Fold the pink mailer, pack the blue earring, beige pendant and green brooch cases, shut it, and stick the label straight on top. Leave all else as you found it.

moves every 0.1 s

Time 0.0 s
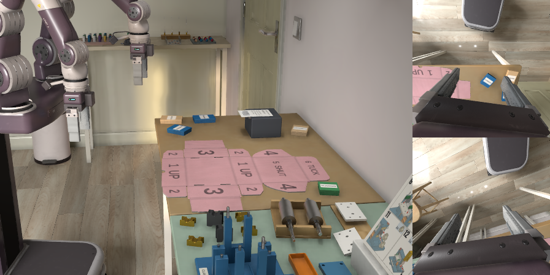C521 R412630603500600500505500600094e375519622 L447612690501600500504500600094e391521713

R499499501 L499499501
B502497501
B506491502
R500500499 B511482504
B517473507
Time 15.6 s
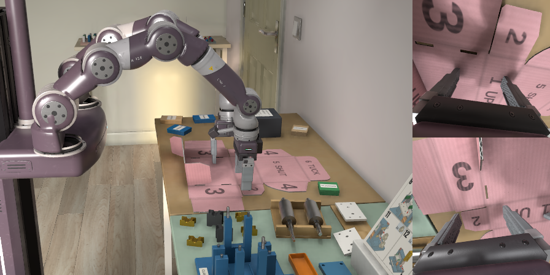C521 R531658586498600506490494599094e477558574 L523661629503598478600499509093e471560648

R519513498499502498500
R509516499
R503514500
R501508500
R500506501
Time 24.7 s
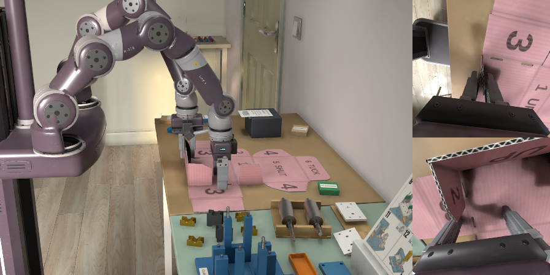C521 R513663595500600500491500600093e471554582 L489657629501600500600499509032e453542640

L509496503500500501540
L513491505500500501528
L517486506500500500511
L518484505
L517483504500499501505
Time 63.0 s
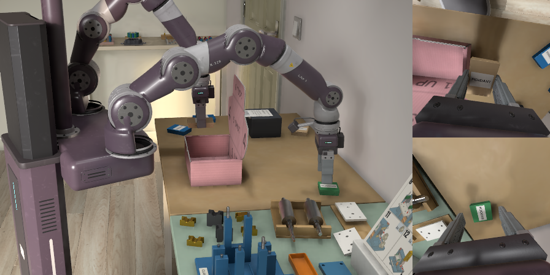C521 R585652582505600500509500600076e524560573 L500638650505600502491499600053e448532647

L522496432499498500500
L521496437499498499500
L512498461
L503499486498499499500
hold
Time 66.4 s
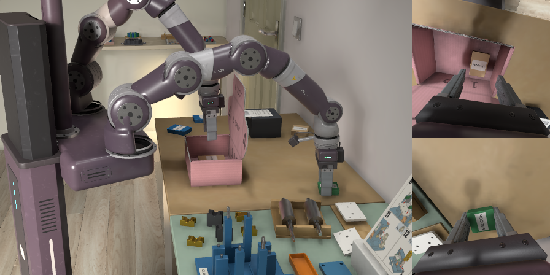C521 R586663582505600500509500600053e527567573 L505638633506600501483500598069e452534637

L477494559500479501500
L475502564501477500505
L475506566501476500500
L475507566501475500506
L474507566501475501500
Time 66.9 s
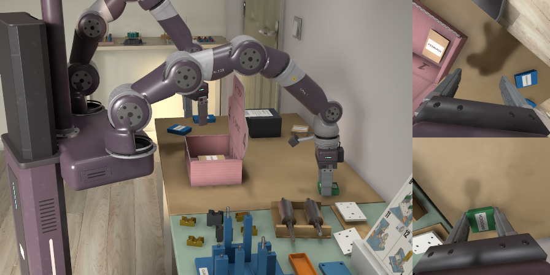C521 R586663582505600499509500600053e527567573 L493639666505600502443501582086e445531653

L474507566501476501506e497502532
Re501501500 L475508566501476501500e498504534
L476511562501477500500
L480521550502482500500
L485529534502488501500
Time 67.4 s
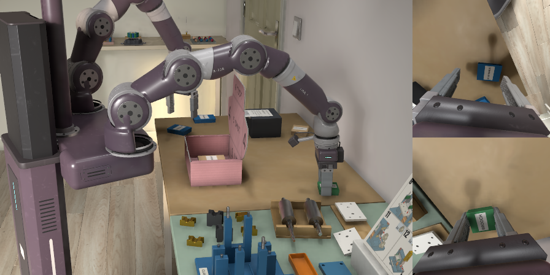C521 R586663582505600499509500600053e527567573 L481646699503600503415501553092e444536671

L492521518501493500500
hold
hold
hold
hold
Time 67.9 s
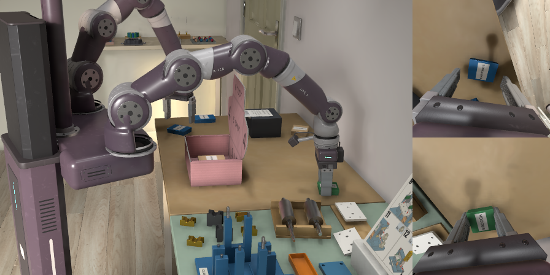C521 R586663582505600499509500600053e527566573 L479651704503600504412501547092e446539675

hold
L500500500
hold
hold
hold
R499493500
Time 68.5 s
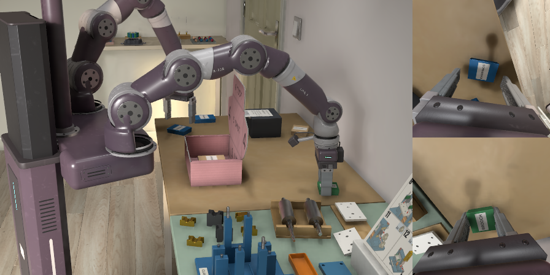C521 R586663582505600499509500600053e527566573 L479652704503600504412500547092e446539675

R498483499
R493463497500500498500
R484448493501499497500
R466455484501498499500
R450472476500496500500
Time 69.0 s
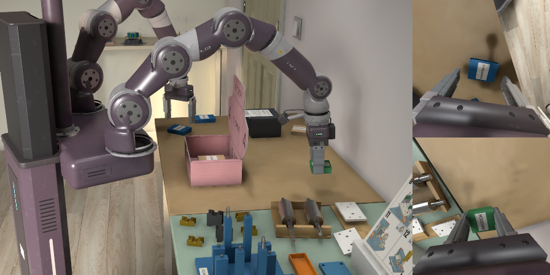C521 R576644577508600501507499600053e517549570 L479652704503600504412500547092e446539675

R442484473499496501500
R440489472499496502500
R439491472499496503500
R438491473500496503500
R437492478500496502500
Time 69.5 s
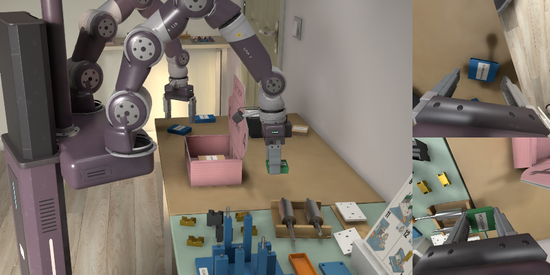C521 R543638563507600501500499600053e496531562 L479652704503600504412500547092e446539675

R435495486499496502500
R435497501499496502500
R439498518500495501500
R451499537500496501500
R465499552500497501500
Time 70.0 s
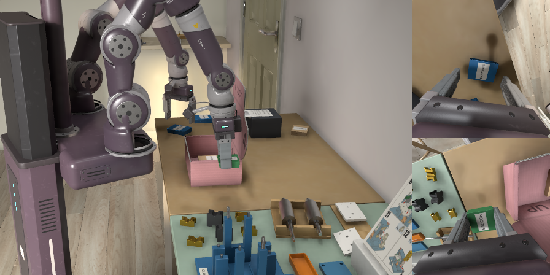C521 R513638572506600500492501600053e474523564 L479652704503600504412500547092e446539675

R480499561500497501500
R490500565501497501500
R495500568
R497500564502499501500
R497499540502499501500
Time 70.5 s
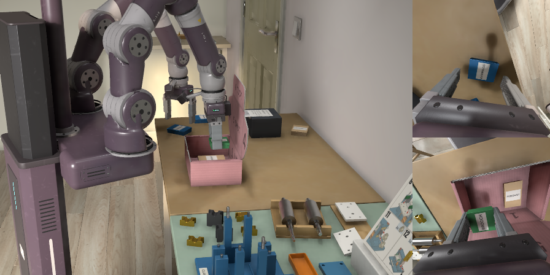C521 R510638605506600499489502599053e475525577 L479652704503600504412500547092e446539675

R498499514
hold
hold
R509513501
R517527503
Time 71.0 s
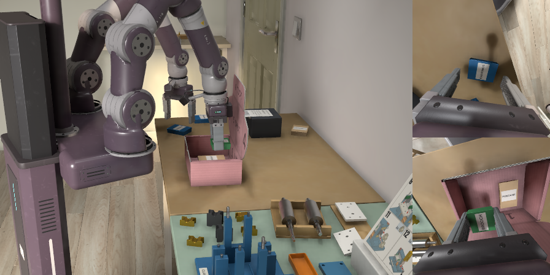C521 R512642607505600501489500599053e477527580 L479652704503600504412501547092e446539675

R513536502
R504539500
R499535499
R498528499
R498519499
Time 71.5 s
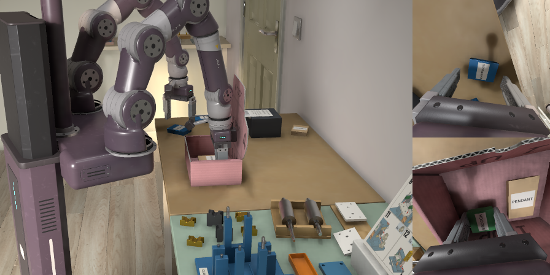C521 R514660607505600500489500599053e490538590 L479652704503600504412501547092e446539675

R499512499
R499505500
hold
hold
hold
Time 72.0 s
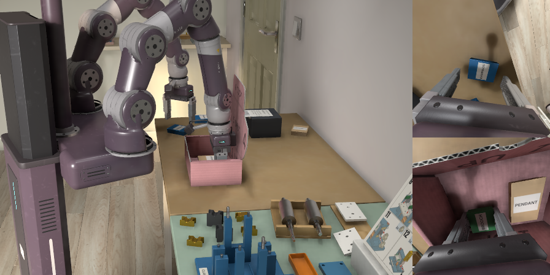C521 R514662607505600501489500599053e492540591 L479652704503600504412501547092e446539675

R500500499500500500511 L499511500
R499497499 L499523501
R496480499 L499524501
R492462499 L499518500501500500477
R490454498 L498509499
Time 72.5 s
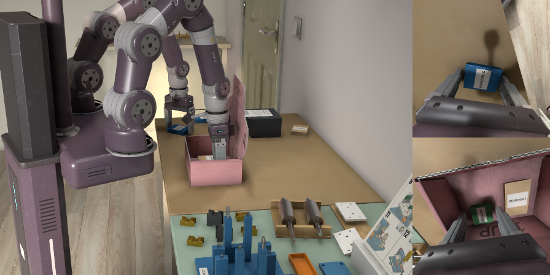C521 R512651607505600501489500599064e486534587 L479662704502600505412500547072e450545678

R490455495500499500489 L499502499
R491461481499493500500
R493470465499486500484
R496482449498480500500
R497492439498476500483
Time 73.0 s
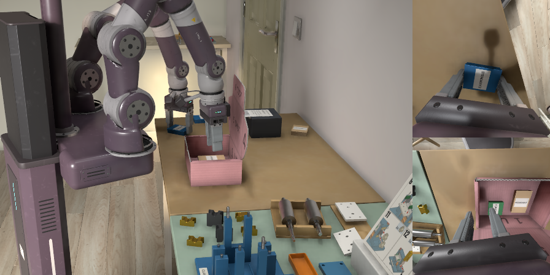C521 R509636590506600502465501594023e471523571 L479662704503600505412500547072e450546679

R498497434497474499500
R497498438497476499500
R497498461497485499500
R499499485498494500500
hold
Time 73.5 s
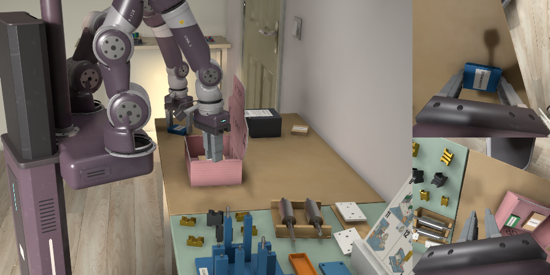C521 R508635570507600502440502580020e465521563 L479662704503600505412500547072e450546679

hold
L500494500
L500484499
L504463494500503500500
L509448486500507500500
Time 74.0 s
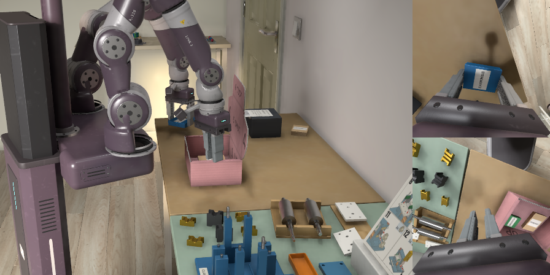C521 R508635570506600501440503580020e465521563 L480651703503600505413500550072e447541675

L519456470500514500500
L529473455500520500500
L535484447500524500500
L535488444499526500500
L534490444499526500500
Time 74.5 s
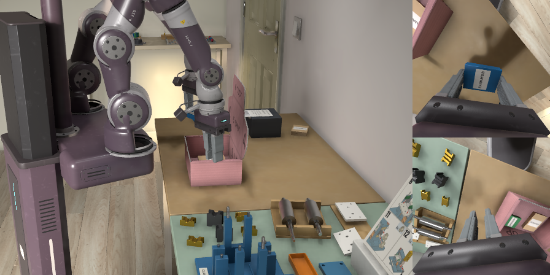C521 R508635569506600501440503580020e465521563 L497639677504600504440499580072e448533659

L530491442499525500500
L516494438499521500500
L502498435499517500500
R498499500 L497499433499513499500
L497499433499511499500
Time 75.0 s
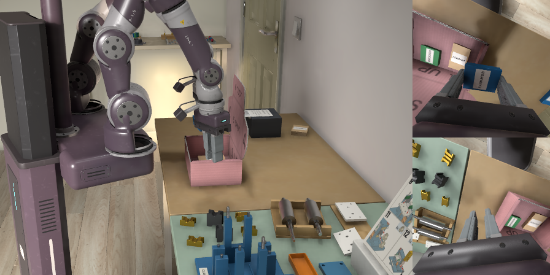C521 R508635569506600501440503580020e465521563 L503637643505600503469499595072e450532643

L498500433499511500500
L499500433498511500500
L499500433498510500500
L498499438499510500500
L498499461
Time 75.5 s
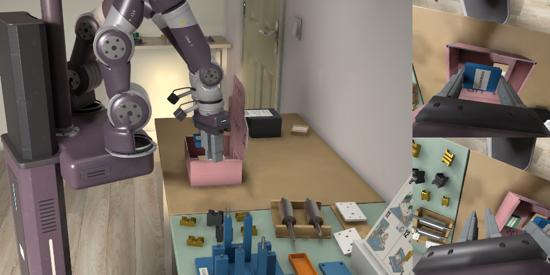C521 R508635569506600501440503580020e465521563 L502637608505600502488498599072e451534627

L499500486
L499500498
hold
L499501500499501500500
L499512500
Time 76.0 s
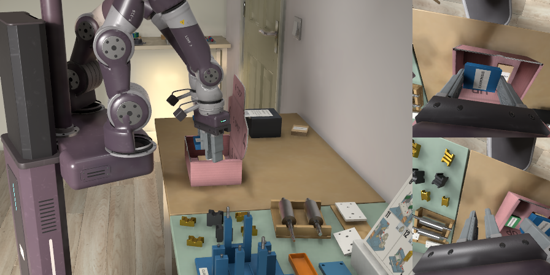C521 R508635569506600501440503580020e465521563 L502638607505600501489500599072e451535625

L499525501
L499535501
L499539500
L499535500
L499527501
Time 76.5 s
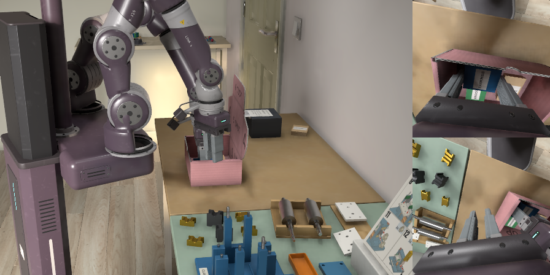C521 R508635569506600501440503580020e465521563 L502657607505600501489500599072e459544622

L498518501
L499511500
L499505500
hold
hold
L499501500500499500511
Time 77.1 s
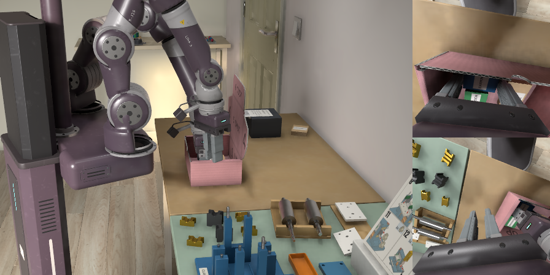C521 R508635569506600501440503580020e465521563 L502661607505600501489500599072e462548621

hold
hold
hold
L500487501
L500468501
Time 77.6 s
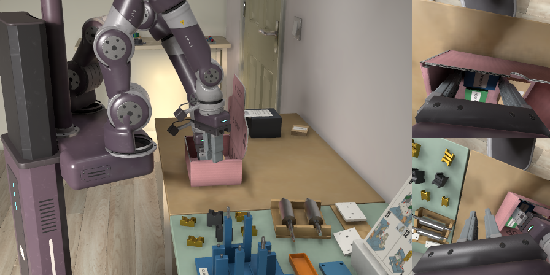C521 R508635569506600501440503580020e465521563 L502658607505600501488500599083e461547621

L499454501
L499450501
L498457513500504500487
L497469534501510500500
L496481553501514500483
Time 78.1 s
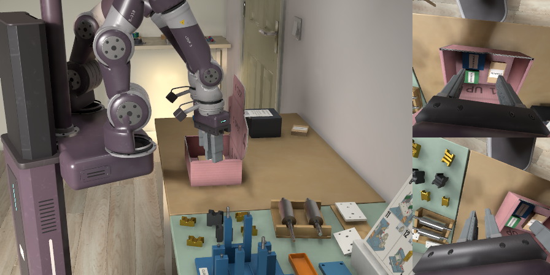C521 R508635569506600501440503580020e465521563 L501637617506600500498500600056e450534629

L494491563501516500500
L493496567502518500484
L493498568502518500500
L493498568502518500483
L494498568502518500500
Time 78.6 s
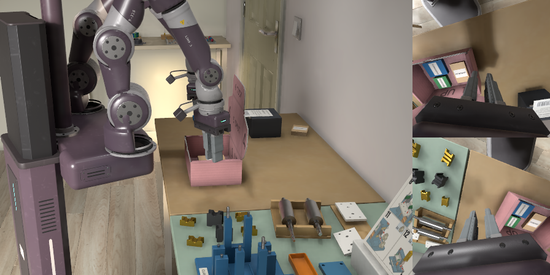C521 R508635569506600501440503580020e465521563 L499635653507600500531498595020e445530645

L495498554502514500500
L497499527502507500500
hold
hold
hold
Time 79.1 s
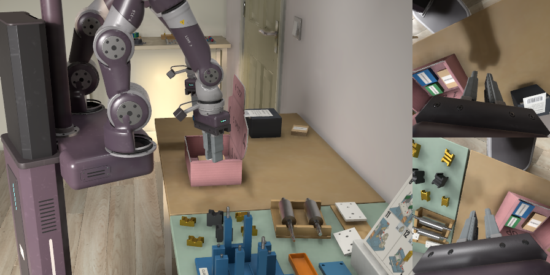C521 R508635569506600501440503580020e465521563 L498634663507600501540497592020e445530651

B499501496
B495505485
B489509470
B484514455
B481518443
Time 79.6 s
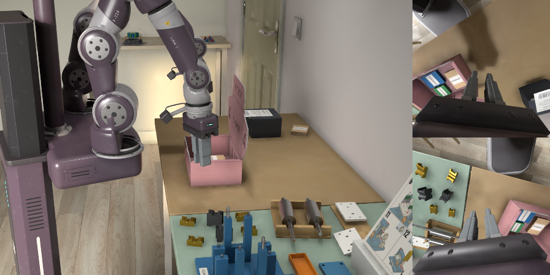C521 R498635561506600501449503586020e457521560 L498634655507600500549496587020e444530650

B478521435
B477522431
B477522431
B478520435
B481517444
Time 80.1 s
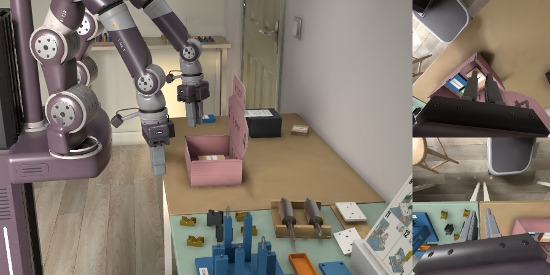C521 R471635547507600499472503596020e431521556 L494634638507600498569496572020e441530646

B485514456
B490509470
B496504486
hold
hold
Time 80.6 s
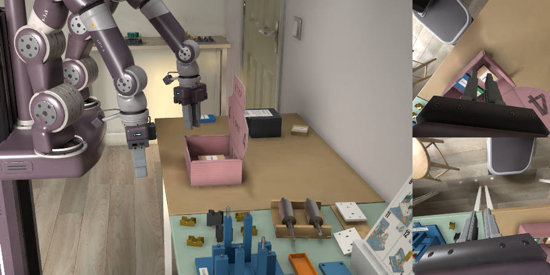C521 R463635544506600498480503598020e421521556 L493634634507600498575496567020e440530645

hold
hold
R510500513501488498497 L504498523491502497488
R523502525501477497500 L512497545483505493480
R528502531502473496500 L520496551483511490500
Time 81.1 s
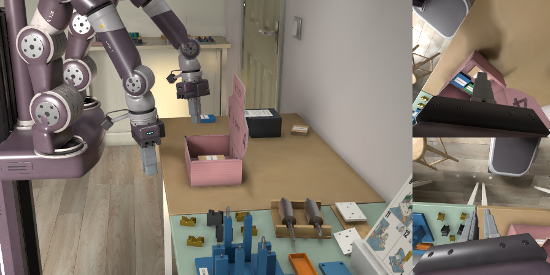C521 R469636551509600501459503591017e424522557 L497634646513597482578502562000e440530652

R528502530502472496495 L525495544488518489500
R528502528502472496500 L526493536493521488500
R527502528503472496500 L526493531496522488500
R527502529503472496500 L529494528498522488500
R528502530503472496496 L535494525499521488500
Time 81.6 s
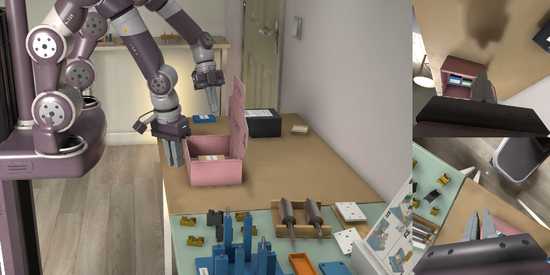C521 R485637567512599511419504558005e435525559 L512630664521591464596488527000e447536667

R528502529503472496500 L545497516500517490500
R527502529503473495500 L551499504501511492500
R527502529503473495500 L534500485501506494500
R527502528503472496495 L512499473500503496500
R527502528503472496500 L501498479
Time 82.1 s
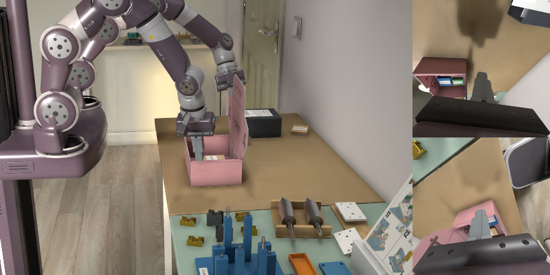C521 R500639582510597521401508510000e447531564 L529630661525588460597478512000e457545669

R525503527502474495500 L499498492
R517510519502482496500
R508517509501491498500
R503519503
R500517501
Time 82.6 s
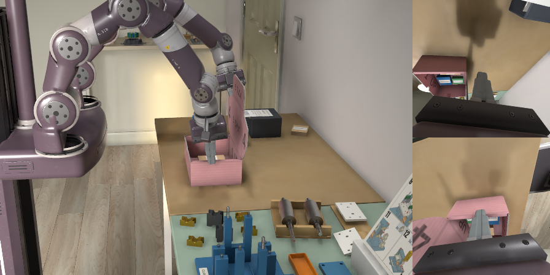C521 R507644590509596525402513488000e456537567 L529630660525588460597477512000e457545668

R499515500
R499515499
hold
hold
R499515499499500501500
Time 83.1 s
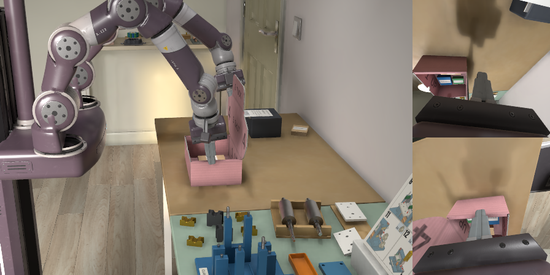C521 R507644590510596526402513488000e457538567 L528630660525588460597477512000e457545668

hold
L502500499
L503500498
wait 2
L502500500
hold
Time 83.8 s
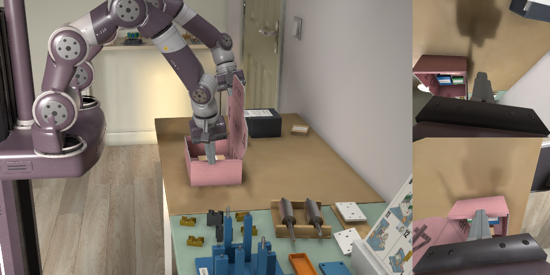C521 R507644589510596526402513488000e457538567 L529630660525588460597477512000e458545668

L496500499
L480500497499501501500
L469500494498501502500
L468501488498500503500
L474501481499500503500
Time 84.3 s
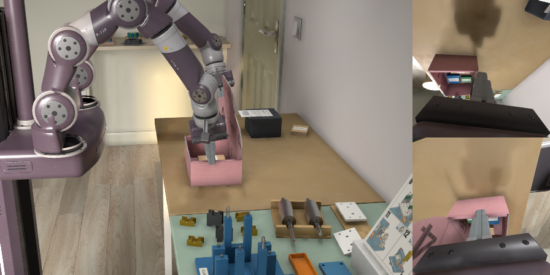C521 R507644589510596526402513488000e457538567 L518630657524588458597479512000e451540666

L482502475500501504500
R499515500 L488504472500501505500
L493507474499500505500
L494510479
L493514485500500503500
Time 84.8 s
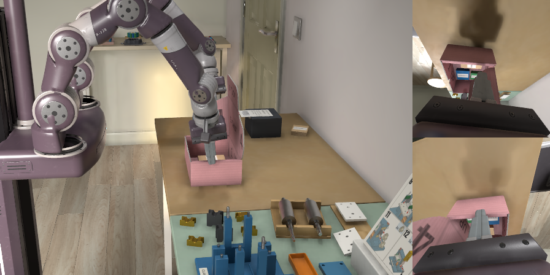C521 R507645590510596526402513488000e457538567 L510633645518589458598485512000e449538661

L493517492
L497521499
L500522502
L502520502
L502517501
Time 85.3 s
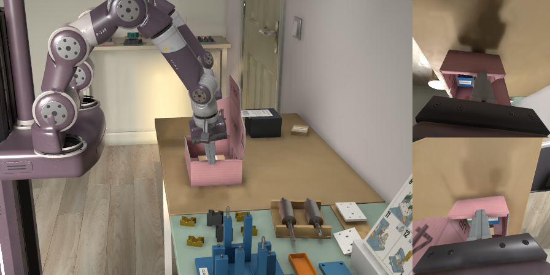C521 R507644590510596526402514488000e457538567 L508643643517589458598487512000e453542661

L501514499500500501500
L501515499
hold
hold
R499502500 L501516499
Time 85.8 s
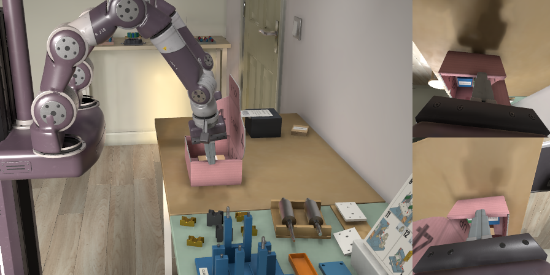C521 R507644589511596526402514489000e457538567 L508643643517588457598487512000e453543661

R502489497500500502500 L501517499
R515474483504502499500 L501518499
R529463467509503496500 L501519499
R536462459512504496500
R541464462511503495500
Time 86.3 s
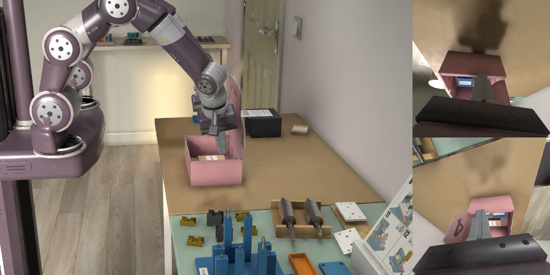C521 R516630577515592537402519494000e454535558 L508643643517588456598487512000e453543662

R552475481507498494500
R558488502502494493500 L501520499
R541497520500495494500
R514500530501495496510
R490499521500491495508
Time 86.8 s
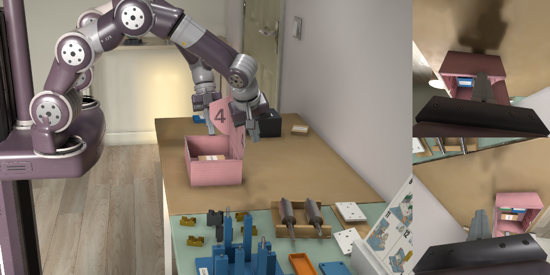C521 R535622579521587545405529488000e463541556 L508643643517588456599487512000e453543662

R476499508499486493532
R476497508499483493500
R481495516498482493540
R484495524498483493500
R485496528499486494500
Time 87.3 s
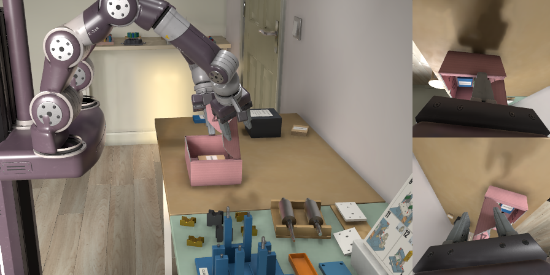C521 R523620586520585548418542461054e454535559 L508643643517588456598487512000e453543662

R490500526499491497500
R493504520499495499496
R487511512
R481516504
R482516501
